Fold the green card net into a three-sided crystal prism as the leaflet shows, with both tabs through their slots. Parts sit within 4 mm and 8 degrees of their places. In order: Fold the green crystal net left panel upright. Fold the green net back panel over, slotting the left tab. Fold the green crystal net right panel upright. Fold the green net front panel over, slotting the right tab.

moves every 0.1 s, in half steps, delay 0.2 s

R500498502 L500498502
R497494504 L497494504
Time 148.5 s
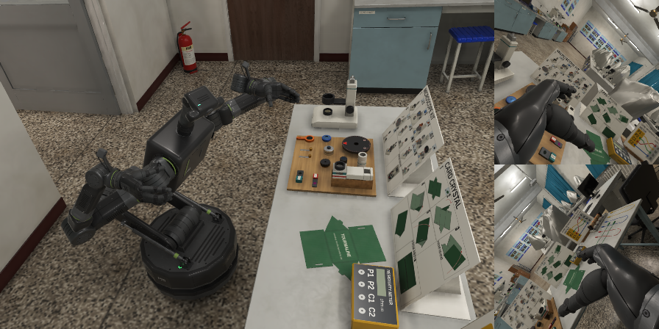C539 R418703484594508532532505405096t515488623i521606624m504606625r487607622l472604602e321764495 L521699588540518410408502460096t515512623i521394624m504394625r487393622l472396602e509735677

R495486503e490484510 L495484503e503498493
R493474505498500498500e480468520 L493472505498500498500e501492486
R493464505e473452525 L493462505e496484487
R493458505e471442521 L493456505e491476492
R495450503e472430517 L495448503e487468493
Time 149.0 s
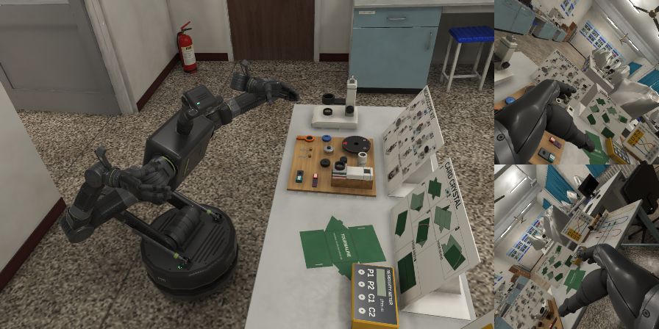C539 R417699484594508532532505405096t515488623i521606624m504606625r487607622l472604602e318759498 L520696588540517410408503460096t515512623i521394624m504394625r487393622l472396602e510733675

R498442502e471422513 L497440504e485462493
R500434502e474414509 L498434502e486460489
R500438502e474418509 L500438502e485460493
R500446502e475426511 L500448500e482462499
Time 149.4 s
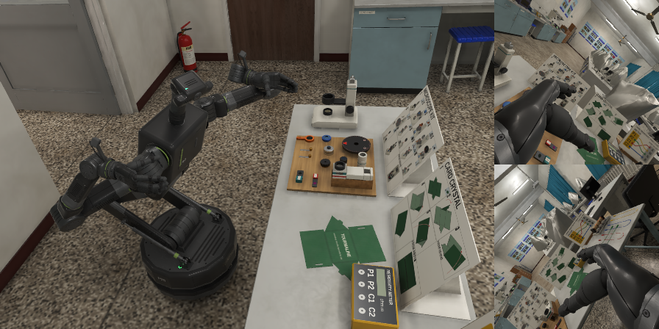C539 R417689485594508533532504405096t515488623i521606624m504606625r487607622l472604602e313744500 L519685589540517410408503460096t515512623i521394624m504394625r487393622l472396602e507726674

R500448502e476430510 L500450502e481462502
R500448502e478430508 L500450502e481462502
R500448502e478430508 L500450502e482462500
R500450500e480430508 L502452500e482462500
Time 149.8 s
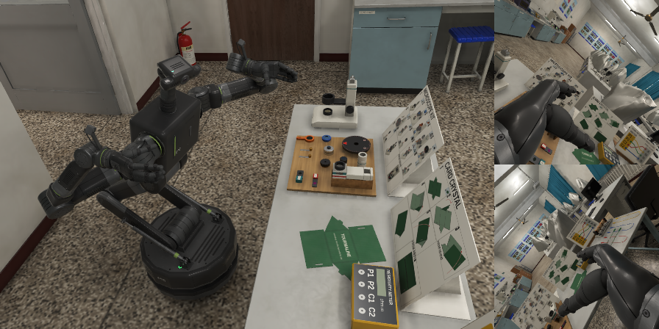C539 R417678485594508533532504405096t515488623i521606624m504606625r487607622l472604602e309729502 L519674589540517410408503460096t515512623i521394624m504394625r487393622l472396602e503718673

R502450500e480430506 L502450500e484462499
R502448500e483430505 L502450500e484462497
R502450500e483430503 L502450500e485464495
R502448500e485430503 L502450500e484462497
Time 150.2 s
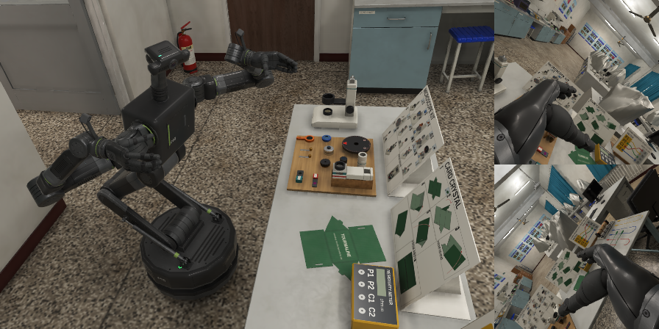C539 R416669485594508533532504405096t515488623i521606624m504606625r487607622l472604602e305715502 L519664589540517410408503460096t515512623i521394624m504394625r487393622l472396602e500711673

R502450500e485430503 L504452501e484462497
R504452501e485432503 L504454501e487464495
R504454501e487436502 L504454501e487466493
R504452501e489436502 L504454501e489466492
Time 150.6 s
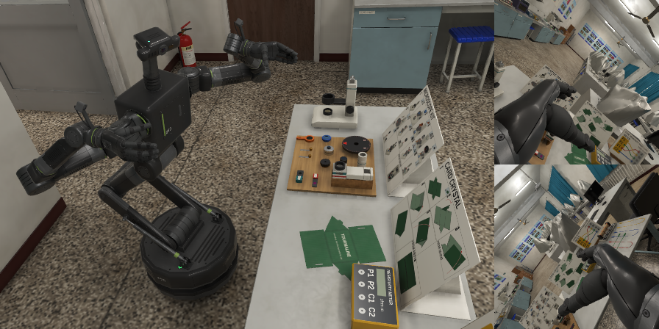C539 R417659485594508533532504405096t515488623i521606624m504606625r487607622l472604602e302701503 L519655589540517410408503460096t515512623i521394624m504394625r487393622l472396602e497703672

R504454501e489440502 L504456501e489468492
R504458499e489442502 L504462499e489472492
R504456499e489440502 L504458501e490470488
R502456498e491438502 L504456501e491470486
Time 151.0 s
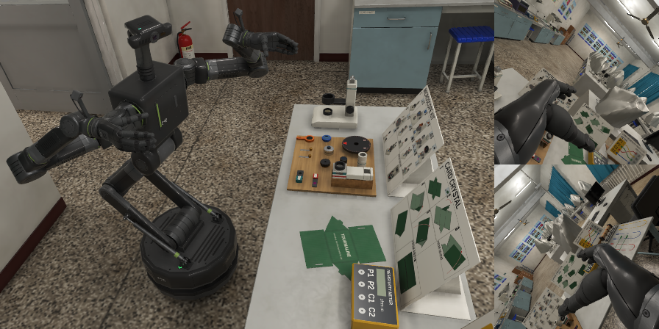C539 R417650485594508532532504405096t515488623i521606624m504606625r487607622l472604602e300690503 L519646588540517410408503460096t515512623i521394624m504394625r487393622l472396602e495697671

R504454501e491436504 L504456501e491470484
R504458501e491438504 L504460499e491474484
R504460501e489436506 L504464499e491478482
R504468501502500502500e488438510 L504470501500500502500e489482484
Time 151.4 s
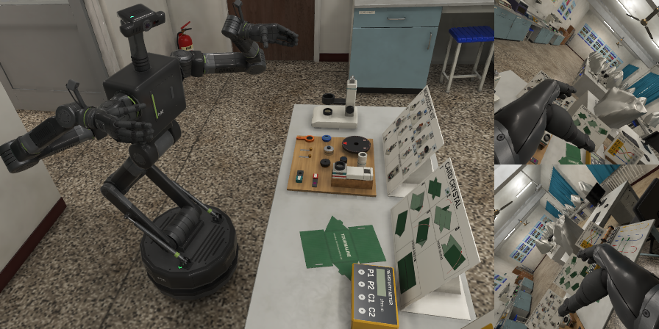C539 R417642484594508532532504405096t515488623i521606624m504606625r487607622l472604602e298677504 L520638588540517410408503460096t515512623i521394624m504394625r487393622l472396602e493691668

R504476501e490448510 L504478501e492492480
Re492464509 L504488501e496504479
R504496501 Le498510477
L504498501
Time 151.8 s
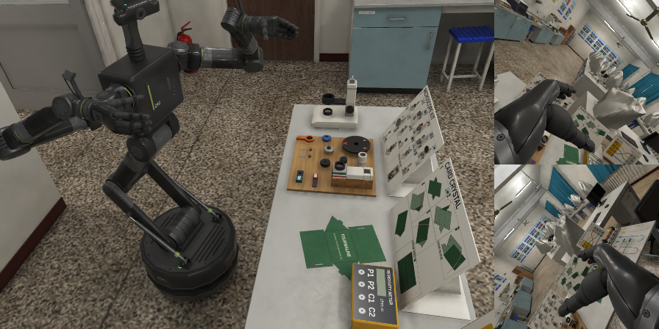C539 R418636484594508533532505405096t515488623i521606624m504606625r487607622l472604602e296667505 L520633588539518410408502460096t515512623i521394624m504394625r487393622l472396602e492690664

hold
hold
hold
B501498501
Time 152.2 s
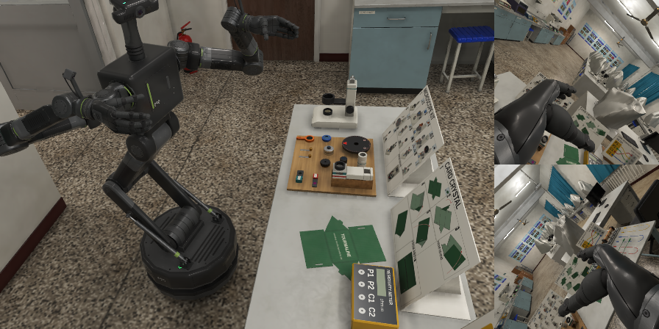C539 R418636484594508533532505405096t515488623i521606624m504606625r487607622l472604602e296667506 L520633588539517410408502460096t515512623i521394624m504394625r487393622l472396602e492691663

B504493504
B508485508
L503500493 B512477512
L503500486502500500500 B516470516
B520463521
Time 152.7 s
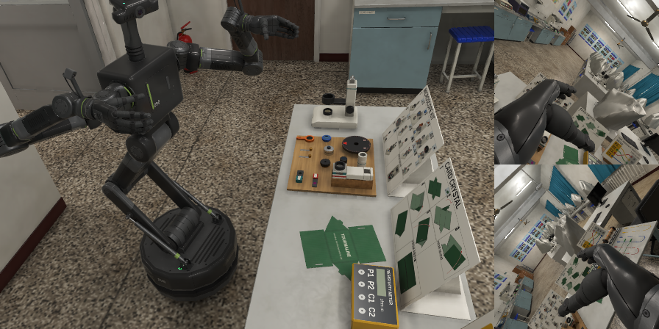C539 R421636480594508534534505406096t515488623i521606624m504606625r487607622l472604602e299667497 L521633586541517411409502458096t515512623i521394624m504394625r487393622l472396602e491691659

B524456524
B527451526
L502500498 B529447529
B531444532
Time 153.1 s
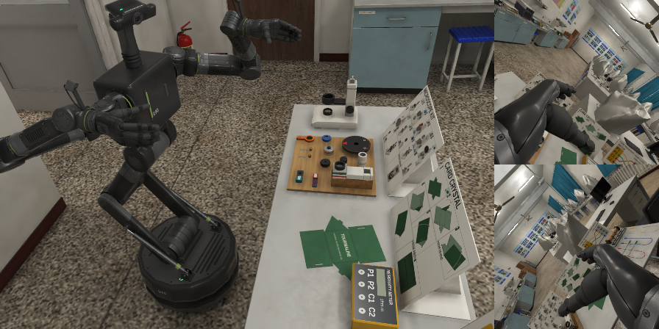C539 R429636464591508540540505408096t515488623i521606624m504606625r487607622l472604602e307667471 L523633575547518413412502453096t515512623i521394624m504394625r487393622l472396602e488691645

B533441533
B535438534
B535438534
B534440533
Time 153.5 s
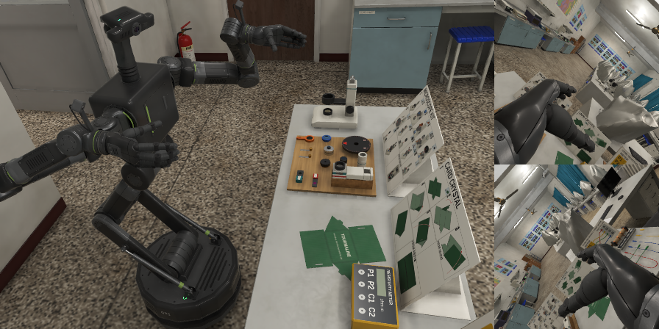C539 R443636440587508548548505413096t515488623i521606624m504606625r487607622l472604602e323667435 L526633561555518418417502445096t515512623i521394624m504394625r487393622l472396602e485691626

B533440533
B532443532
B530447530
B527451527
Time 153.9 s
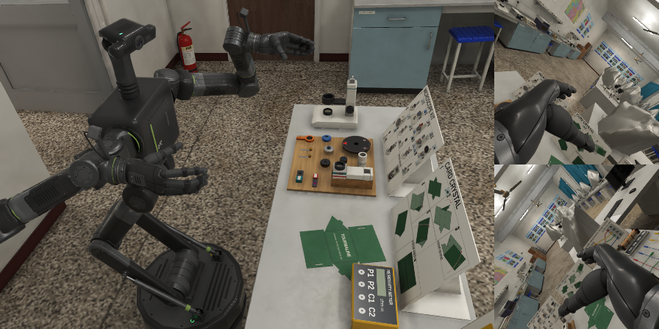C539 R464636414581508558558505419096t515488623i521606624m504606625r487607622l472604602e342667400 L533633543564518425423502436096t515512623i521394624m504394625r487393622l472396602e485691607

B524455524
B521462521
B517468517
B513476513
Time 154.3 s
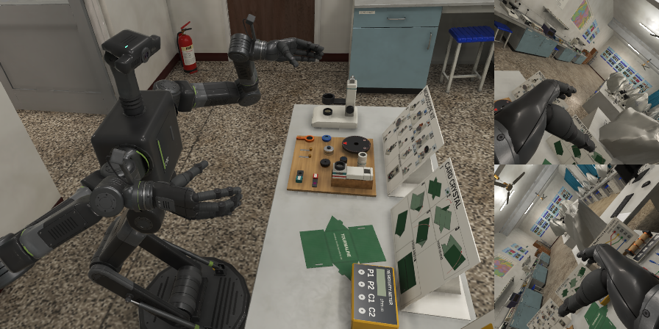C539 R478636400577508563563506423096t515488623i521606624m504606625r487607622l472604602e359667375 L538633533568518429428502431096t515512623i521394624m504394625r487393622l472396602e485691592

B509483509
B505491505
hold
hold
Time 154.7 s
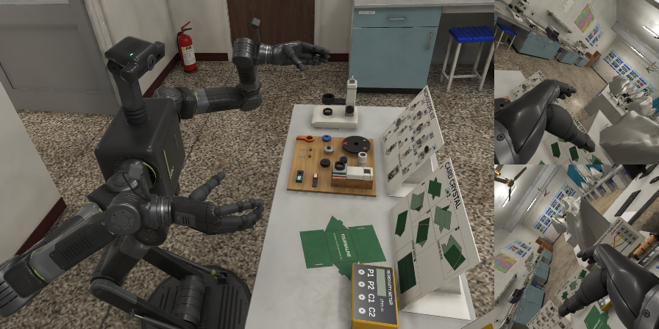C539 R486636392575508566566506425096t515488623i521606624m504606625r487607622l472604602e366667366 L542633528571518432430502428096t515512623i521394624m504394625r487393622l472396602e486691586

hold
hold
hold
hold
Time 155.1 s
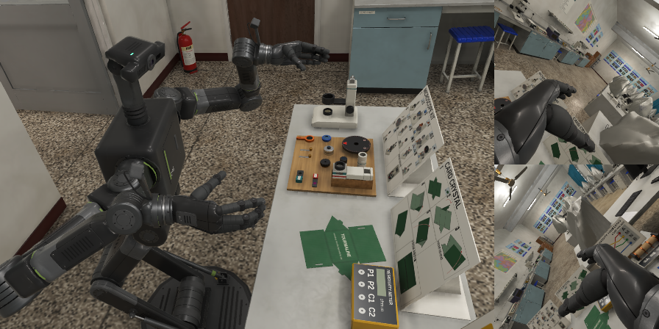C539 R486636393575508566566505425096t515488623i521606624m504606625r487607622l472604602e365667366 L541633528571518432430502428096t515512623i521394624m504394625r487393622l472396602e486691586

hold
hold
hold
Li499500500m500507500r500502500
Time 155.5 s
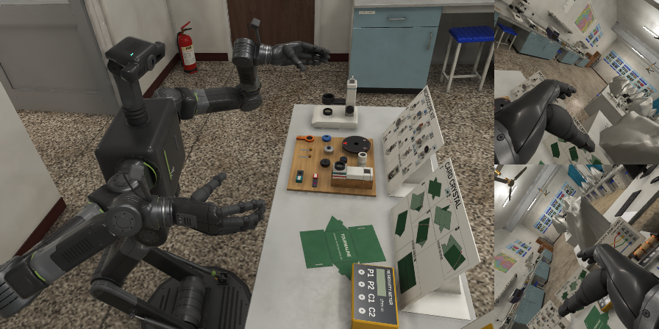C539 R486636392575508566566505425096t515488623i521606624m504606625r487607622l472604602e365667366 L541633528571518432430502428096t515512623i521394624m504394625r487393622l472396602e486691586

Li497500500m500533494r500520501l501508504
Li495500500m501555473r501551487l503537506
Li495500500m502550457r502561457l507561486
Lm502526462r502540448l506552460
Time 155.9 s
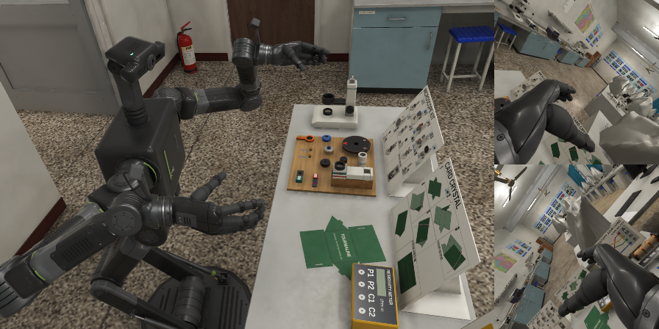C539 R486636393575508566566505425096t515488623i521606624m504606625r487607622l472604602e365667366 L541633528571518432430502428085t515512623i518395624m504430617r488420621l473410608e486691586

Lr502514464l504525456
Lm500502493r501501488l500503472
Lm500500494r500500498l500500492
Lr500499496l500499496
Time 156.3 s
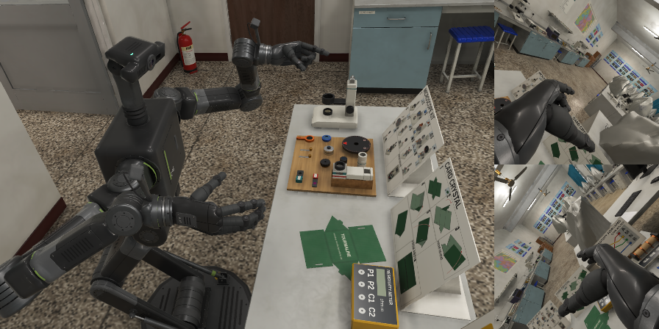C539 R486636393575508566566505425096t515488623i521606624m504606625r487607622l472604602e365667366 L541633528571518432430502428072t515512623i515395624m506456579r490460570l479462564e486691586

hold
Ri499500500m500490500r500497501 Lr500500498l500500498
Ri497500500m500466493r500476499l501488505 Lr500500499
Ri495500500m501446471r501442481l505457504
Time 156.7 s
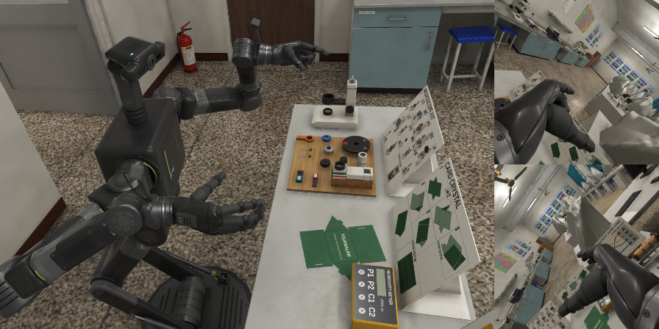C539 R486636393575508566566505425096t515488623i521606624m504604625r487606622l472604602e365667366 L541633528571518432430502428072t515512623i515395624m506456574r490459567l478461560e486691586

Ri495500500m502452457r502441455l507438480
Rm501475463r503464451l505452456
Rl503480459
Rm501498493
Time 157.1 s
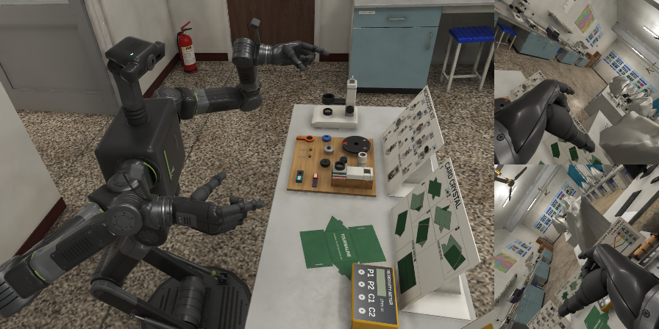C539 R486636393575508566566505425072t515488623i515605624m505545584r490540581l478540584e365667366 L541633528571518432430502428072t515512623i515395624m506456574r490460566l478461560e486691586

Rm501500495r500500497l500501492
Rm500500496r500500498
Rr500500498
Rr500500498
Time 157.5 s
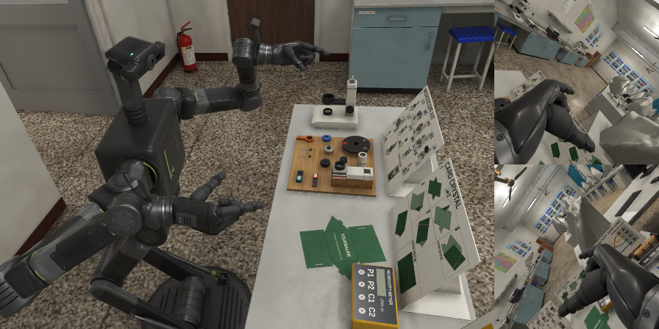C539 R486636393575508566566505425072t515488623i515605624m506544575r490539569l479539561e365667366 L541633528571518432430502428072t515512623i515395624m506456574r490460566l478461560e486691586

Rr500500498
hold
Rr500501499
Rr500501499
R509496506508498502500t500505502i500490502 L502506500502500500500t500495502i500510502
R526492515522490504500 L502518500506502503500t500490501i500516500
R546490525539484510500i500491501 L502530498511504506500t500489501i500516496
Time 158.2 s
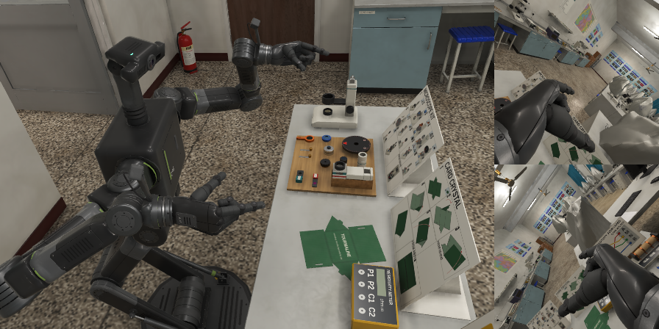C539 R486636393574507566566507425069t515489623i515603624m506544575r490540566l478539560e366667366 L541633528571518432430503428070t515511623i515397624m506456574r490460566l478461560e486691586

R563488533553478512500t500506500i500495500 L505538497513506507500t500489500i500512490
R573490535560476514500i500496500 L505548497517508507500t500490495i501511484
R575494535564474515500t500504500i500496498 L505558497519508508500t500489488i501510488
R573500533564476517500t500505500i500495496 L503564494522510510500t500488483i501510493
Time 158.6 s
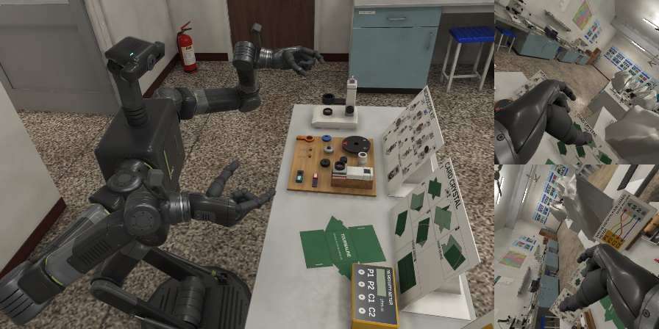C539 R496633399565490575574533441056t515497624i515592625m506544575r490540566l478539560e379665359 L541640527568527431428506431043t515496624i515419614m506456574r490460566l478461560e484693588

R572504530566478519500t500505500i500494493 L502568492524510511500t500490487i501510498e479514522
R570508528565480521500t500505500i500495493 L501570494524510511500t501489493i501505499
R570510526565482523500t500504497i500496492 L501570494524510511500t501490498i500504500
R571514524562482524500t500505494i500496492 L503570494524510513500t500498499i500504499
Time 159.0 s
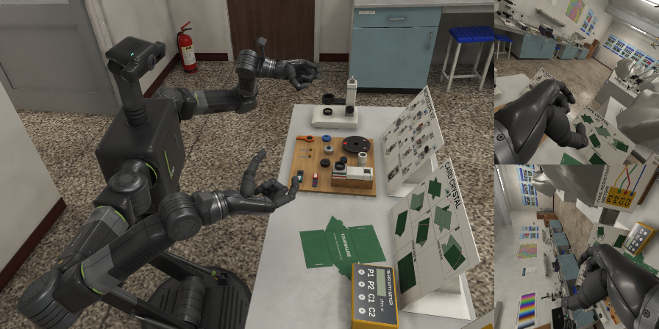C539 R510633404556464575574562475046t515502624i515584618m506544575r490540566l478539560e396666354 L541654525561542432423511437023t516481607i517431607m506456574r490460566l478461560e480697592

R571518524562482524500t499505492i500496492 L503570493526510513500t500504500i500501500
R569522522564484527500t500504492i501496494 L503572493526510513500t501500500
R569524522564486529500t500505492i501496497 L502572492526510511500
R568528519561488530500t500505492i500496499 L502570492524512511500t500495500e488506512
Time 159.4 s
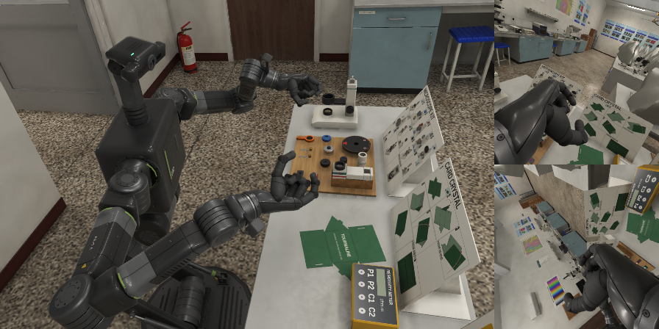C539 R524636408556444561563577514037t515509616i516578608m506544575r490540566l478539560e411669352 L542669524552558437418514445020t517480607i517432607m506456574r490460566l478461560e477699594

R568536519561488530500t500505493i500495500 L502572492526512511500t500497499i501504499
R566546519561488532500t501504495i501495500 L501570494526510511500t500491497i501510497m500500497r500500497l501499498
R564552519561488532500t501505498i501495500 L500570492526510513500t500499500i500501500m500501500r500501500l501500500
R562556518561490532500t501505499i501495500 L502570492526510513500i499496501m500500501r500500501
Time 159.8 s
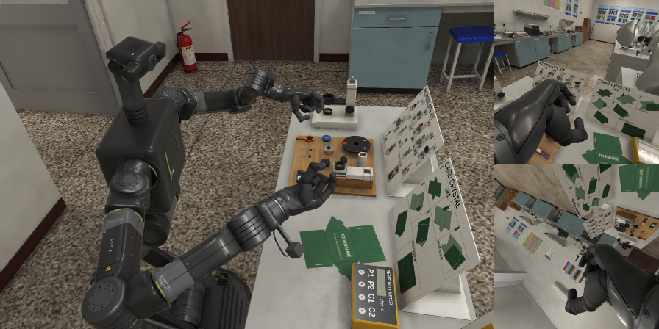C539 R538643411565435540543575551027t516516607i517573607m506544575r490540566l478539560e425673354 L542684522543572445413517454012t517473605i518436606m506456573r490459565l479461559e475701596

R559560520561492532500t500505500i500495500 L502572492526512513500i499494502m500500502l500500501
R557564521561492534500t500504500i500495500 L502572492526512511500
R557570521560492536500i500495500 L500570492526510511500
R555574521560494536500t501504500i501495500 L500570492526510511500e503502493
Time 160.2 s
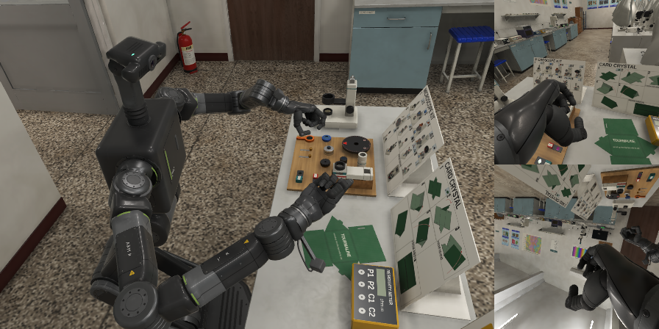C539 R550655414577440519524555580018t516522607i517567608m506544574r490540566l478539560e436683357 L542698521532584456408516464014t517474606i517432608m506456574r490460566l479461560e475703595

R553582521560494536500t501504500i501495500 L500570492526510511500
R548586526558494536500t501504500i501495500 L500570492526510511500
R539592530560494538500t501504500i500495500 L500572492522510510500
R530592536560494538500t500504500i500495500 L499572494520508510500
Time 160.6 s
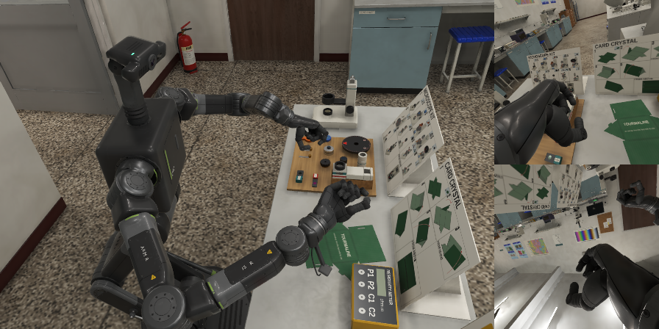C539 R562672417590457501509522597011t517526607i518561608m506543574r490540566l478539560e444695364 L542713519522593470405514473015t517474606i517432608m506456574r490460566l479461560e476704593

R521596541559496540500t500505500i500495500 L499574494517508507500
R518598542557498540500t500505500i501495500 L499572494517508507500
R516604544555498539500t500505500i501495500 L499572494515506507500
R516608546555498539500t500504500 L499572494517506507500e503514484
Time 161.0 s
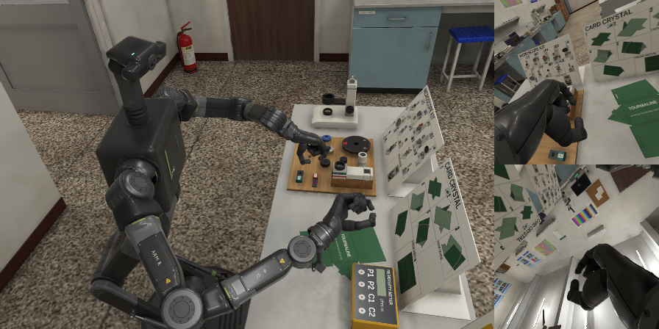C539 R568692424599485492506484599002t517532607i519555608m506543574r490540566l478539560e448709373 L542728518515597481403511480015t517474606i517432608m506456574r490460566l479461560e476708590

R516612546557498540500t500504500 L500574492517506507500e503514484
R516610546557500540500t500504500 L499572494517506507500
R516610546557500542500t500504500 L499574494515506507500
R511608549555500541500t500505500 L499572494515508507500
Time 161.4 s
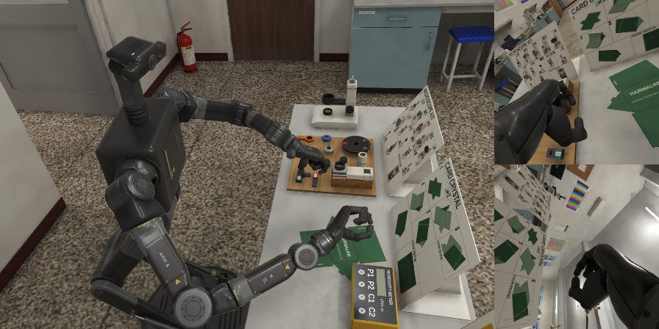C539 R571715433599516494514450586000t517537607i519552608m506543574r490540566l478539560e449722384 L542743517509599492401508485015t517474606i517432608m506456574r490460566l479461560e476711587

R502608553555502541500t500505499 L499572494517508507500
R490610563555504543500t501504497i501495497m500500499r500500499l501500499 L499572494517506505500
R478608569555504543500t500502498i500496498m500500497r500500497l501500497 L499570494517506505500
R472606572553504543500 L499562494515506505500e505512476
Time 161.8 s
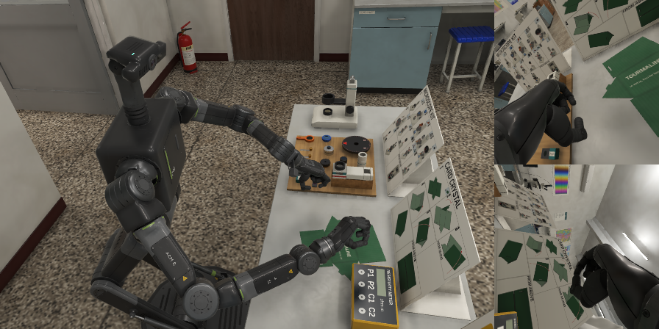C539 R572738444590544504532429562000t517541607i520552608m506544574r490540566l479539560e449731396 L542758516504600503401504490015t517474606i517432608m506456574r490460566l479461560e476715582

R463606574553504541500m500500497r500500497l500500497 L499554496513506507500e506508481
R464596570548504538500m500500497r500501498l500501498 L499542496509504504500e505506483
R468576559539502530500t501502499r500501498 L498532498507502503500
R478548539525502519500i501498499m500500498l500501499 L498522498506502501500
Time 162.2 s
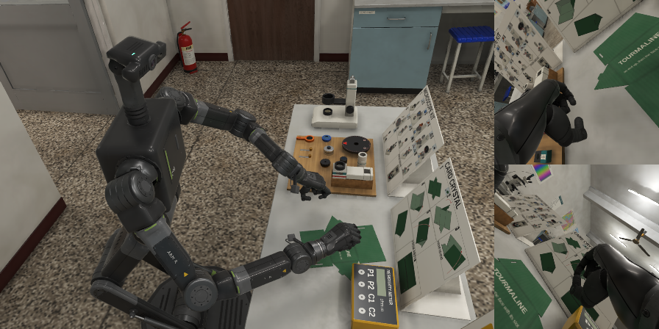C539 R565760458574563521555424535000t517540606i519551608m506544570r490540562l479539556e445740409 L542769516500599512400501494015t517474606i517432608m506456574r490460566l479461560e477717578

R486524518 L498510500
R495504505504500503500t500502499r500500499
hold
Ri500499499
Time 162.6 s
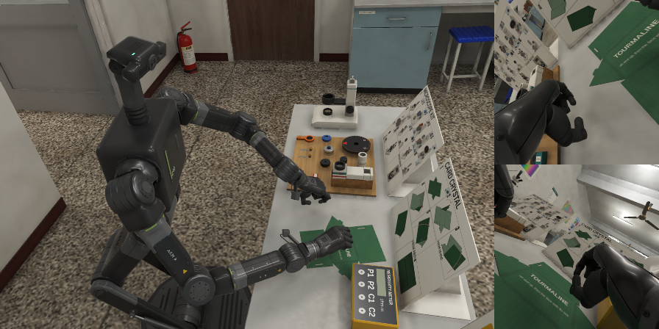C539 R562767464569567528562426526000t518540607i520551608m506544568r490541561l479540555e443742413 L542772515499599514400500495015t517474606i517432608m506456574r490460566l479461560e477718576

Rt500501499
hold
R498496500
L498496500
R498496500
L498496500
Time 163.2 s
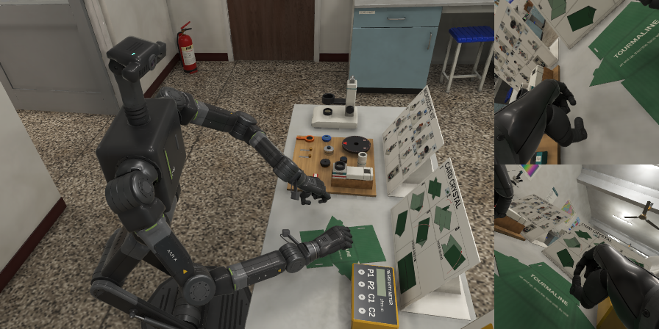C539 R562766464569567528562426526000t517539606i520551608m506544568r490541561l479540555e443742413 L542772515500599514400500495015t517474606i517432608m506456574r490460566l479461560e477718576

R498496500i500498499
hold
R498500500
R507516507 L498500500
R517536518
R517546518 L498504500
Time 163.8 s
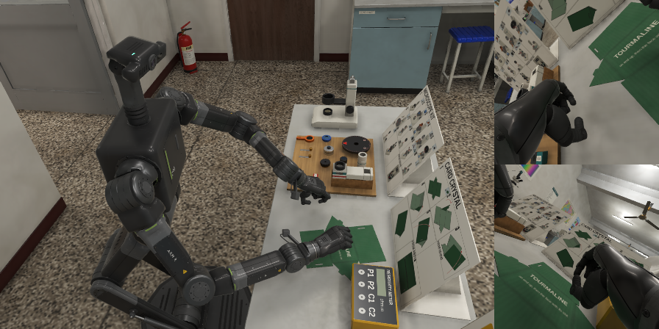C539 R562767464569567528562426526000t517539606i520551608m506544568r490541561l479540555e444742413 L542772515500599514400500495015t517474606i517432608m506456574r490460566l479461560e477718576

R510544512 L498504502
R503536505 L496504501
R498526502 L496504499
R493514503 L496506499
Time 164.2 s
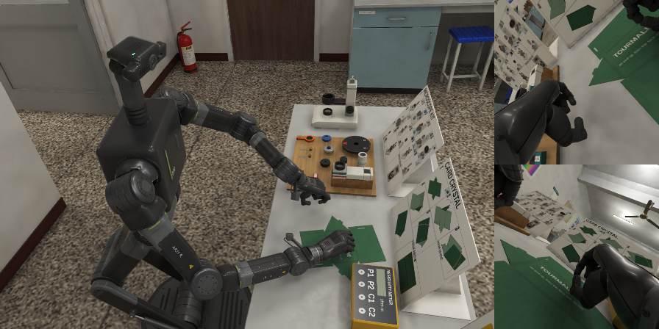C539 R565776467569567528562426526000t517539606i520551608m506544568r490541561l479540555e449741417 L542773516499599514400500495015t517474606i517432608m506456574r490460566l479461560e477718576

R487512506 L498506500
R482510511 L498506500
R473510515t501499500 L498508500
R468510518i500498499 L496508499
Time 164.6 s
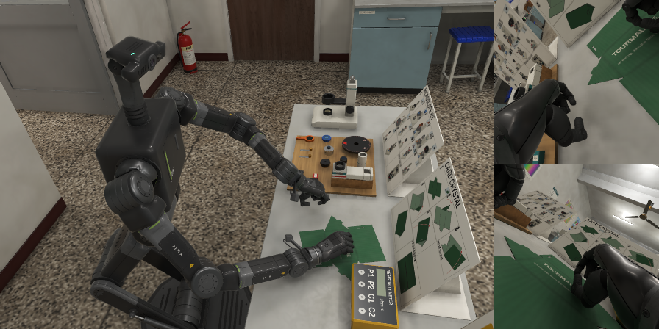C539 R564777468569567529561425526000t516542605i519552608m506544568r490541561l479540555e448741418 L541774515500599514400500495015t517474606i517432608m506456574r490460566l479461560e477719576

R468510518 L498508500
R468510516 L498506500
R468510518 L498508500
R468510518t502498500 L496508499
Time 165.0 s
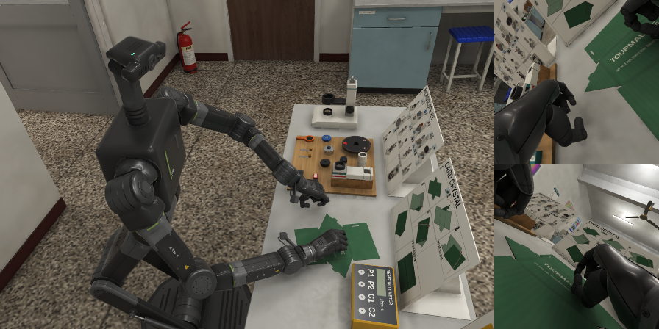C539 R558777471569567528562426526000t516542605i519552608m506544568r490541561l479540555e442744420 L541776515500599514400500495015t517474606i517432608m506456574r490460566l479461560e476719576

R468510518i501498499 L496508499
R468508516 L498506500
R468510516t501497500 L498504500
R468510518 L498504500
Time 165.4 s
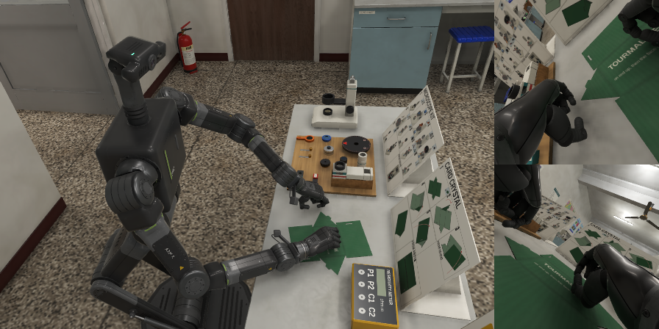C539 R553777474569567528562426526000t516542605i520553608m506544568r490541561l479540555e437747422 L541778515500599514400500495015t517474606i517432608m506456574r490460566l479461560e476720575

R468510516i500499499 L498504500
R471510515 L500504500498500502500
R478510510 L500504500
L500502500500500500500
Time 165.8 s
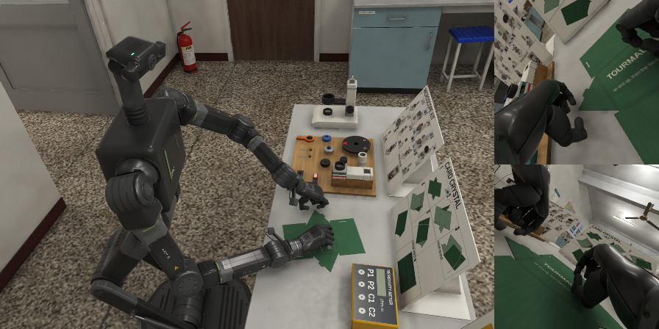C539 R548777477569567528562426526000t516542604i520553607m506544568r490541561l479540555e431749425 L540779515499599514400500495015t517474606i517432608m506456574r490460566l479461560e475721575

R496508501 L498502500
hold
R498508498
hold
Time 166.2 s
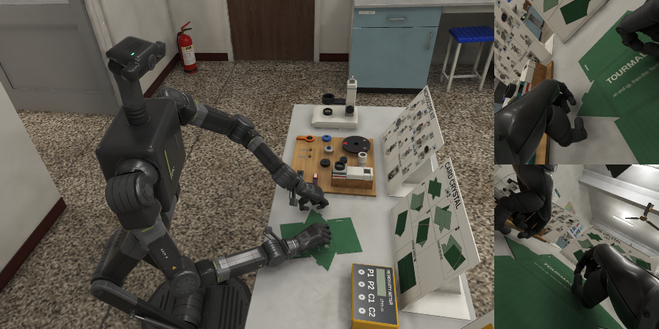C539 R547777478569567528562426526000t516542604i520553607m506544568r490541561l479540555e430749425 L540780515499599514400500496015t517474606i517432608m506456574r490460566l479461560e475721575

hold
R498510500
hold
L500500498
L502500498
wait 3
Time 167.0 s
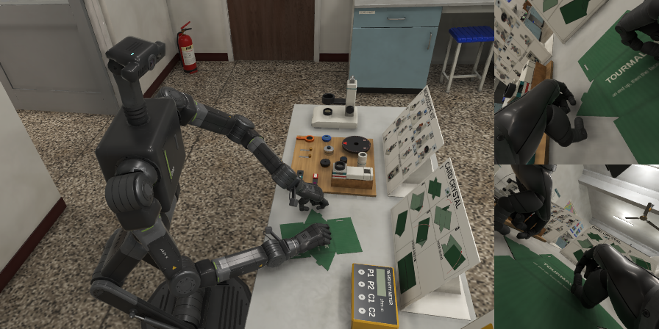C539 R547777477569567528562426526000t517542604i520553607m506544568r490541561l479540555e430749425 L540780515499599514400500495015t517474606i517432608m506456574r490460566l479461560e475721575

L498504500
L498510500500498500500
L498514500
L500512500
L500508500
